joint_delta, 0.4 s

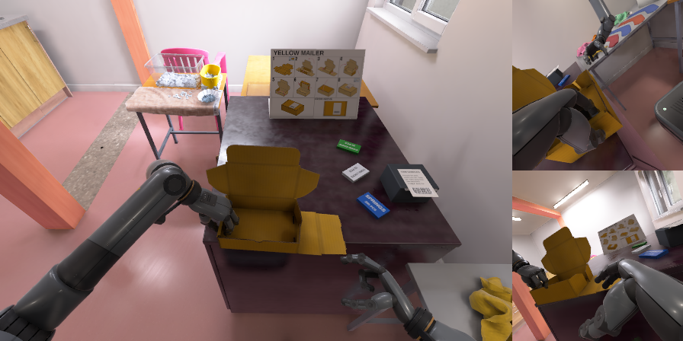R joints -8 89 -68 126 66 49 39, 324 -222 893, 26 89 -37, 95 -17 25, 75, tips 17 1 124, 28 92 125, 6 92 125, -13 40 67. L joints 16 37 -26 115 73 -83 -50, 456 100 906, -1 -3 -100, 8 100 -3, 9, tips 17 -39 122, 25 -64 124, 6 -64 123, -14 -43 56. Torso joints 721. Base. Head 0 46. Camera 131 0 1477, 70 0 -72, 0 -100 0

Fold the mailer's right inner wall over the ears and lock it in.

R486493482478443523486499t500500500i500500500m500500500r500500500 L478501554531549509518545t500527502i502479501m500477502r500502506 B500500500
